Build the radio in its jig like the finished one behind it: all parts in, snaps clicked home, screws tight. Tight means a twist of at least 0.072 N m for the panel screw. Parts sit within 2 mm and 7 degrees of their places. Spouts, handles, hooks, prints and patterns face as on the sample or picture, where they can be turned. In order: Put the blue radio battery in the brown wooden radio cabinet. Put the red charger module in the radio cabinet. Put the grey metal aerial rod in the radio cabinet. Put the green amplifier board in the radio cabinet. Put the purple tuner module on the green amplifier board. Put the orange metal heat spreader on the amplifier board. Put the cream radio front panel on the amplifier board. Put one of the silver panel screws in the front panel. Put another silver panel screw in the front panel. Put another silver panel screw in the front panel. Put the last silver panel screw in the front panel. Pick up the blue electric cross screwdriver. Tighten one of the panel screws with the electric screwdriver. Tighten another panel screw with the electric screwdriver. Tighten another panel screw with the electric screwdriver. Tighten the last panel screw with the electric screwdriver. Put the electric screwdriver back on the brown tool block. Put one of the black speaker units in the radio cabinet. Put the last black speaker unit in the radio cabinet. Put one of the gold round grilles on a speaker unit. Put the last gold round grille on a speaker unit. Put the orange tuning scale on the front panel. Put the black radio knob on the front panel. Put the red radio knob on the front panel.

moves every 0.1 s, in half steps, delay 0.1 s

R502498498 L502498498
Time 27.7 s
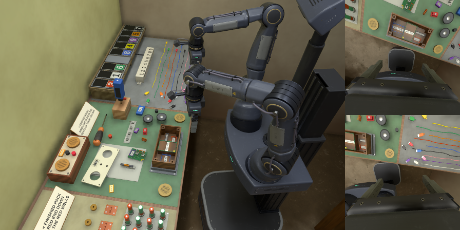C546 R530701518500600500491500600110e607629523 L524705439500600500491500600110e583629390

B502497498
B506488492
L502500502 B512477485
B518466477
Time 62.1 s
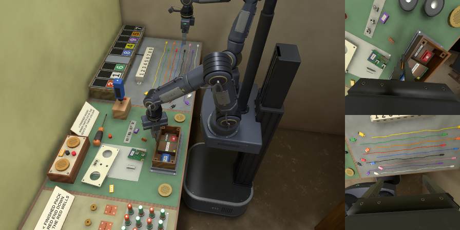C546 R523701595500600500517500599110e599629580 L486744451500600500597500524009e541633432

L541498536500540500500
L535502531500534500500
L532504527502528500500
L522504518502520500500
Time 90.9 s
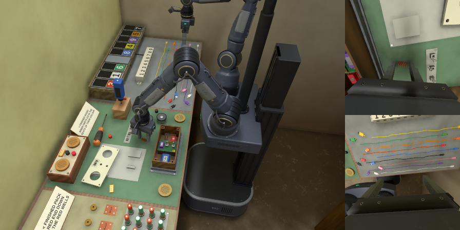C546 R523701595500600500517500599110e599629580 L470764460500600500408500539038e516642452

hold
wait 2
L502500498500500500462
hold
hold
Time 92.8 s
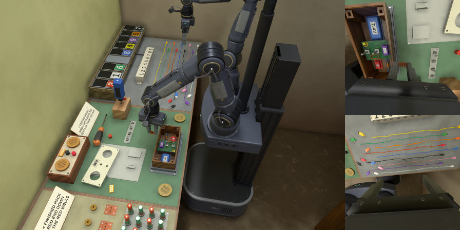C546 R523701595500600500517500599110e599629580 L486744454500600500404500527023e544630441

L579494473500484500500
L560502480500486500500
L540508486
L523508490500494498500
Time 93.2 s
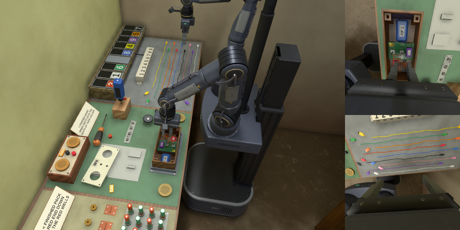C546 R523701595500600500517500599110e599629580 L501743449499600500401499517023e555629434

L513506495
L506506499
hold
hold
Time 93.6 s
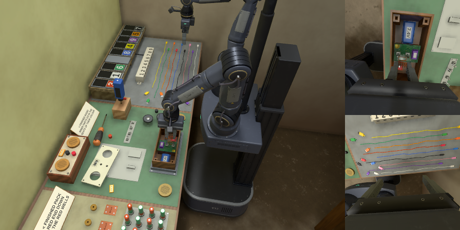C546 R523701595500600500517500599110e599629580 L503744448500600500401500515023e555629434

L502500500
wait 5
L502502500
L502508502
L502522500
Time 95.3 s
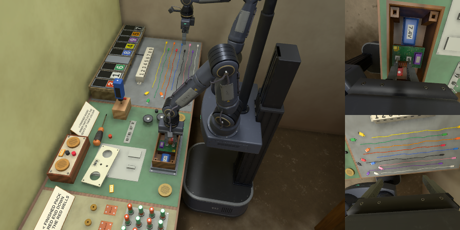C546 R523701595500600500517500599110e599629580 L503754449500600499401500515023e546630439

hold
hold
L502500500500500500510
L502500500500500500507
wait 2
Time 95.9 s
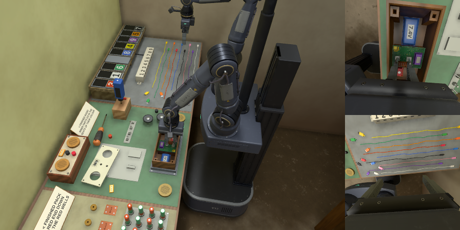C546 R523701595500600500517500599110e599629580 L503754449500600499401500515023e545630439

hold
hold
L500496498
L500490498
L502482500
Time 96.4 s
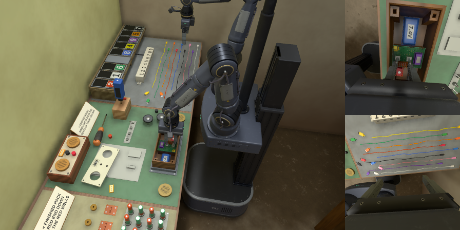C546 R523701595500600500517500599110e599629580 L503754448500600499401500515030e546630439

L502468500
L502458500
L502464500
L502476500
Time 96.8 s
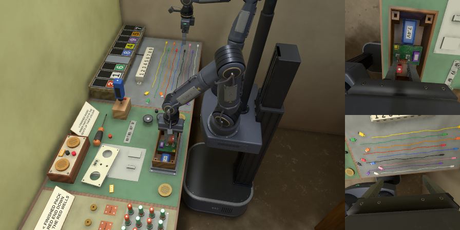C546 R523701595500600500517500599110e599629580 L503747449500600499401500515030e554629435

L502486500
hold
hold
hold
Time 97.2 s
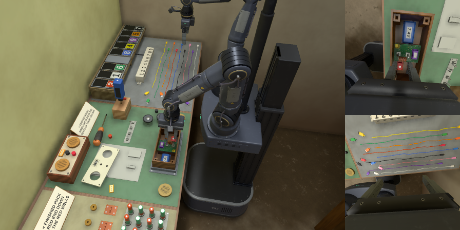C546 R523701595500600500517500599110e599629580 L503744449500600499401500515030e556629434

L492500497500504500540
L483500492500510500540
L469500489500520500540
L455498484502528500540
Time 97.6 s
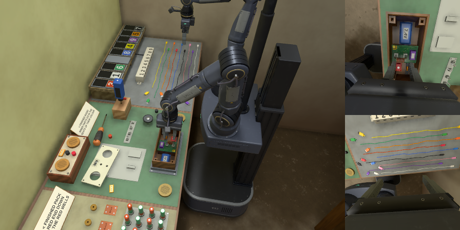C546 R523701595500600500517500599110e599629580 L499744447500600499403500523049e552629435

L446498481500534500540
L440500478500538500532
L440500478500538500500
L442498478500538500500
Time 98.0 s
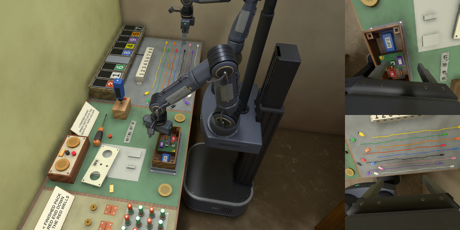C546 R523701595500600500517500599110e599629580 L488745444500600500411500545092e545630438

L442498478500538500500
L440500480500538502500
L440500478500538502500
L440500478500538500500
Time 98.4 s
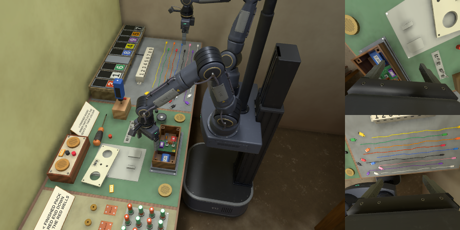C546 R523701595500600500517500599110e599629580 L473745439500600500430500571096e532634440

L442500478500538500500
L442500478500538502500
L440500478500538502500
L440502478500540500500
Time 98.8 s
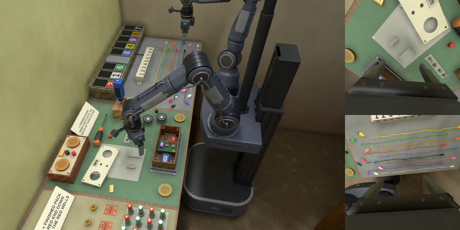C546 R523701595500600500517500599110e599629580 L462745435500600500449500586096e525638439

L440502478500538500500
L440502478500538502500
L440502480500538502500
L440502480500538500500
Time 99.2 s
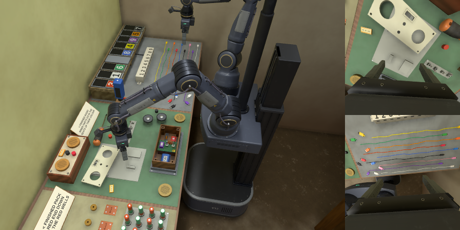C546 R523701595500600500517500599110e599629580 L448746430500600500476500597096e516645437

L438504478500538500500
L440506478500538502500
L442506478500538502500
L444506479500536502500
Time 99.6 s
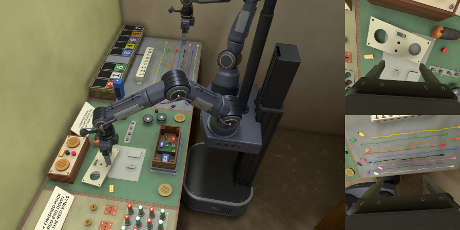C546 R523701595500600500517500599110e599629580 L433747425500600500508500600096e504657435

L453508484500530500500
L465510489500524500500
L479508492500516502500
L488506495498508502500
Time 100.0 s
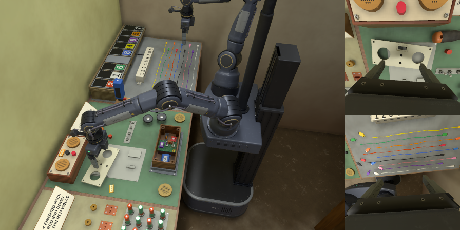C546 R523701595500600500517500599110e599629580 L425749422500600501526499597096e498666434

L494504497
L498504500500502500500
L500502500
hold
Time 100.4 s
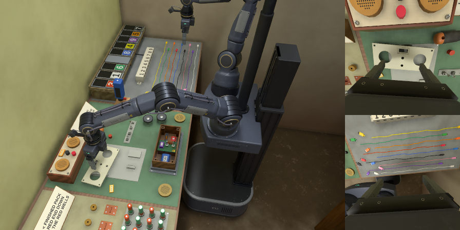C546 R523701595500600500517500599110e599629580 L424750422500600500528500596096e497667434

hold
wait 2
L502508500
L502520500
L502540500
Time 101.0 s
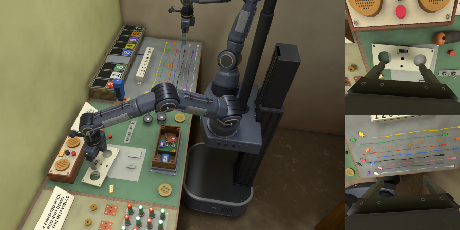C546 R523701595500600500517500599110e599629580 L424752422500600500528500596096e497668434

L502550500
L502542500
L502524500
L502512502
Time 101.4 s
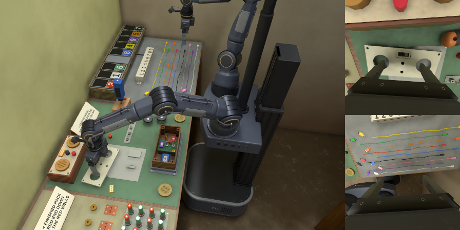C546 R523701595500600500517500599110e599629580 L423761422500600500528500596096e495671433

L502508502
L502504500
L502502500
L502500500
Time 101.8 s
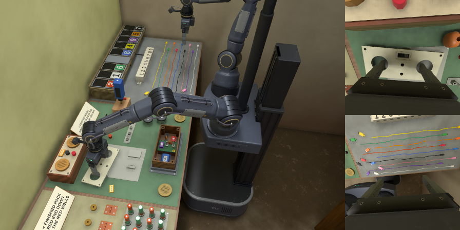C546 R523701595500600500517500599110e599629580 L424763422500600500528500596096e495672433

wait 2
L502498500500500500460
L502498500500500500460
L502498500500500500460
L502498500500500500460
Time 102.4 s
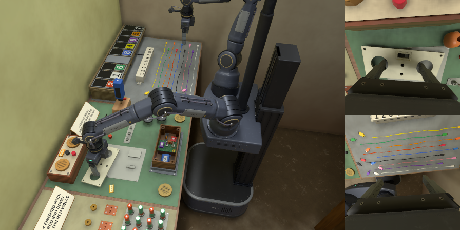C546 R523701595500600500517500599110e599629580 L424763422500600500528500596079e495673433

L502498500500500502460
L502498500500500502490
L502494500500500500490
L502488500500500500490
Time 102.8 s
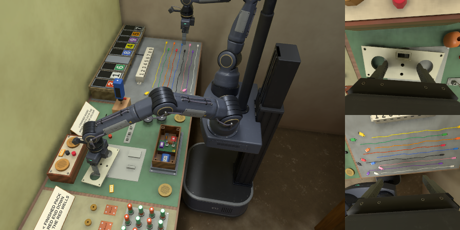C546 R523701595500600500517500599110e599629580 L424763422500600500528500596078e495672433

L510472503
L527454509500498500500
L551444515500496500500
L576448521500496500500
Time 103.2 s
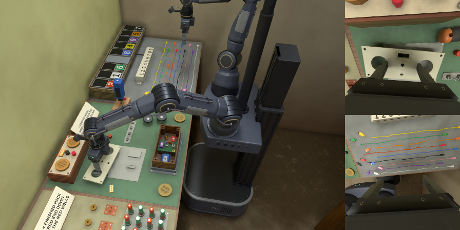C546 R523701595500600500517500599110e599629580 L429755423500600500527500596078e500663433

L592458527500496500500
L598464529500496498500
L600470530500496498500
L600476530500496498500
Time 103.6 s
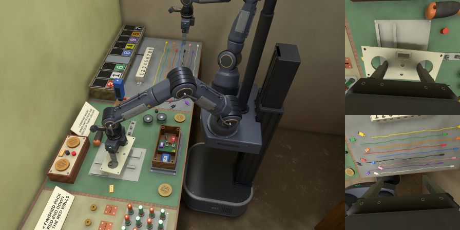C546 R523701595500600500517500599110e599629580 L449747429499600500523500597078e516646434

L602480530500494500500
L602482530
L602484530500496498500
L604488530500494498500
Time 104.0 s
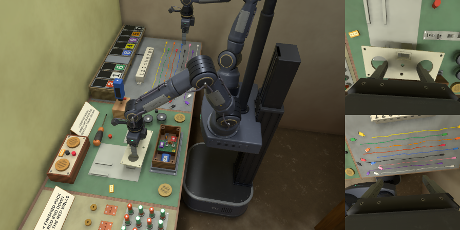C546 R523701595500600500517500599110e599629580 L468744435499600500521501598078e528638434

L602490530
L602492530502496498500
L586496524502496498500
L569500519500496500500
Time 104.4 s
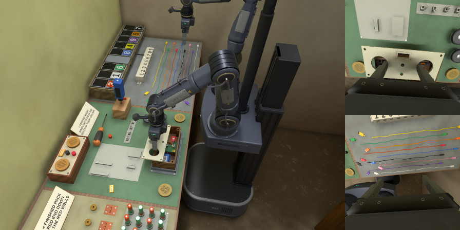C546 R523701595500600500517500599110e599629580 L491743442500600500517500599078e549631432

L549502515
L531504509500498500500
L516504504
L508504501
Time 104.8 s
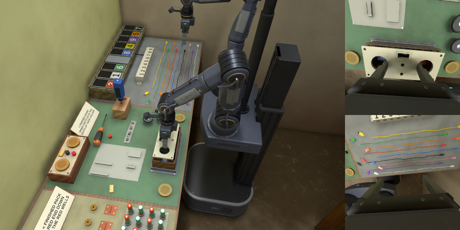C546 R523701595500600500517500599110e599629580 L499744444499600500515500599078e554630431

hold
hold
L502498500
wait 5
L502502500
L502508500500500498500
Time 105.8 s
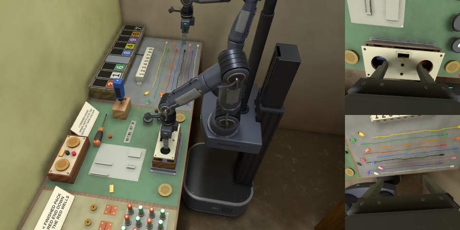C546 R523701595500600500517500599110e599629580 L499744444499600500515500599078e553630432

L502516498
L500522498
L502520500
L502514500
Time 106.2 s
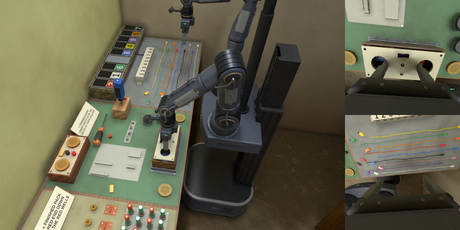C546 R523701595500600500517500599110e599629580 L499748444501600500515500599078e550631432

L502508500
L502504500
hold
hold
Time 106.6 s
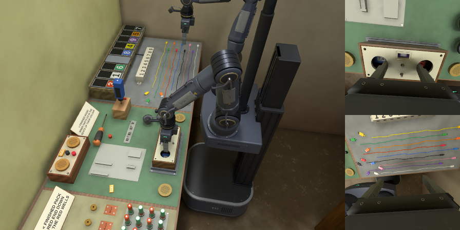C546 R523701595500600500517500599110e599629580 L499750444500600500515500599078e548631432

L502500500500500500510
hold
hold
hold
hold
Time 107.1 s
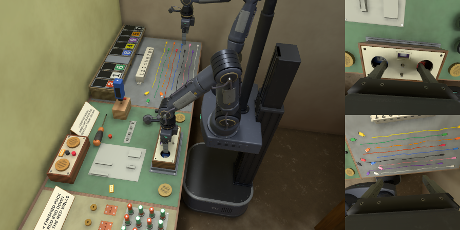C546 R523701595500600500517500599110e599629580 L499750444500600500515500599088e548631432

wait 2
L502492500
L502486500
L500482500
L500482500
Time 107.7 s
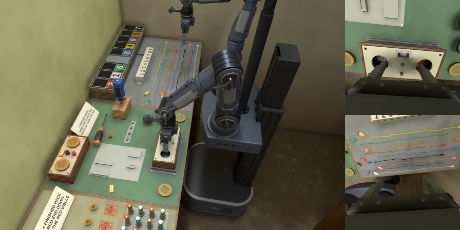C546 R523701595500600500517500599110e599629580 L499749444500600500515500599088e550631432

L502488500
hold
hold
L502490498500500500460
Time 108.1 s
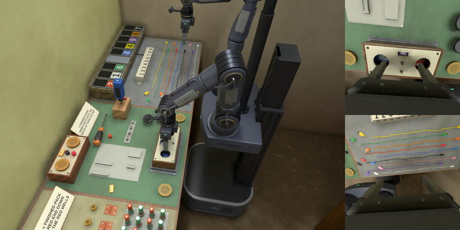C546 R523701595500600500517500599110e599629580 L499747444500600500515500599088e551631432

L500480500500502500460
L487474513500506500460
L471472527500514500460
L449480545500524500460
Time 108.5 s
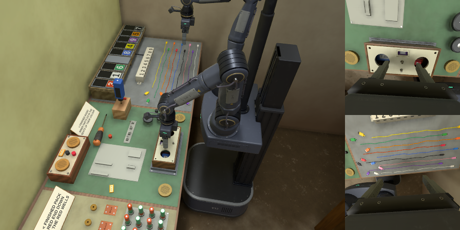C546 R523701595500600500517500599110e599629580 L497743446500600500518500598061e552631432

L434494558500530500466
L423504567500534500500
L421510569500536502500
L425514569502536502500
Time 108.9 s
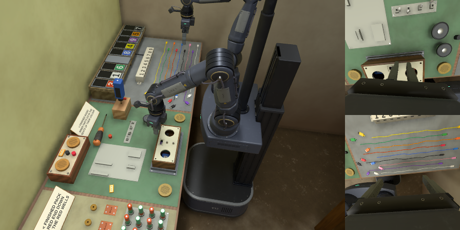C546 R523701595500600500517500599110e599629580 L482742458501600500540500592020e536633438

L423516571502538502500
L423520567500536500500
L425524565500536500500
L427530565500534502500
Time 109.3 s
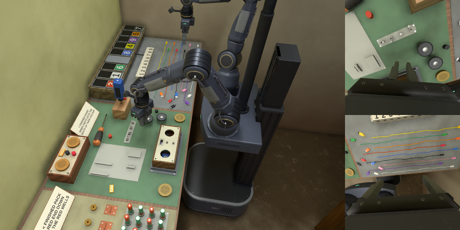C546 R523701595500600500517500599110e599629580 L466746473501600500563500577020e519641446

L432532562502532502500
L447530547502526502500
L463526533500518502500
L478520518500510502500
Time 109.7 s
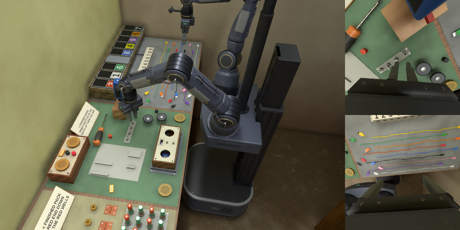C546 R523701595500600500517500599110e599629580 L453752484501600500578499563020e508648452

L489514509
L496508502500502500500
L500504500
L502502500
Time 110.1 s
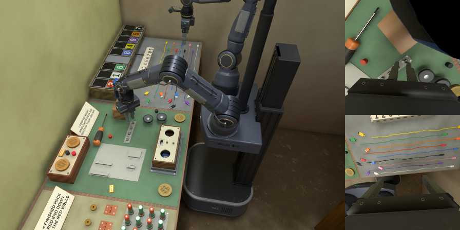C546 R523701595500600500517500599110e599629580 L450756487500600500581500559020e505652454

hold
hold
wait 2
L502504500
L502512500
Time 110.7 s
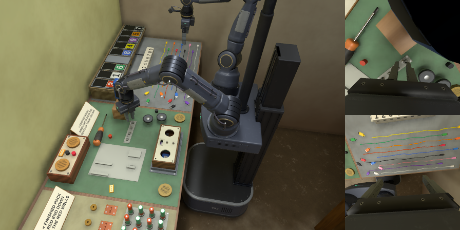C546 R523701595500600500517500599110e599629580 L450756487500600500581500559020e504652454

L502520498
L502522498
L502518498
L500510500
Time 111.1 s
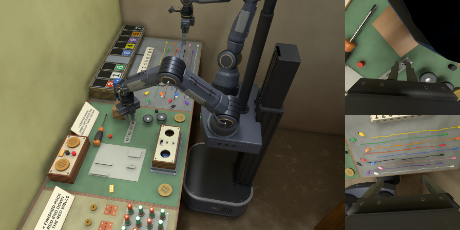C546 R523701595500600500517500599110e599629580 L450760487501600500581500559020e503653455

L502504500
L502502498
L502502498
hold
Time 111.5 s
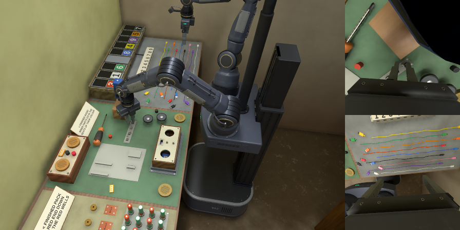C546 R523701595500600500517500599110e599629580 L450762487500600500581500559020e502654455

hold
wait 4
L502498500502500502480
hold
L502498498500500500500
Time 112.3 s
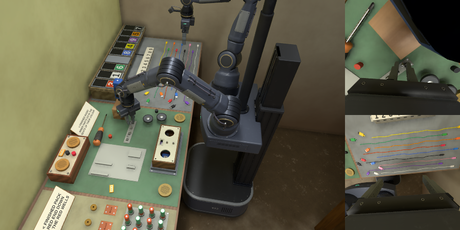C546 R523701595500600500517500599110e599629580 L450762487500600500581500559020e502654455

hold
hold
hold
L500490500
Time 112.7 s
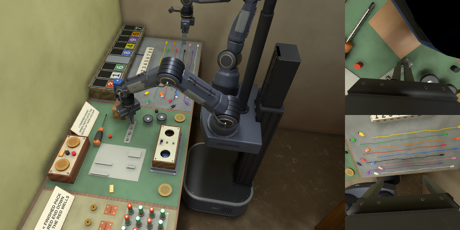C546 R523701595500600500517500599110e599629580 L450762487500600500581500559008e502654455

L500472500
L511454495500506500500
L529440489500514500500
L550440481500524500500
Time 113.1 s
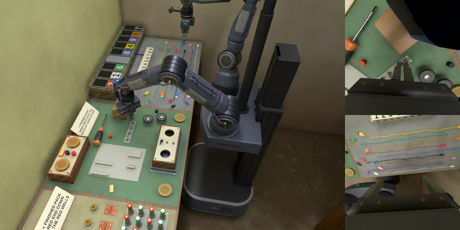C546 R523701595500600500517500599110e599629580 L452753486500600500584500555008e507649452

L565450472500532500500
L575462467500538500500
L577472467500540500500
L577480467500538498500
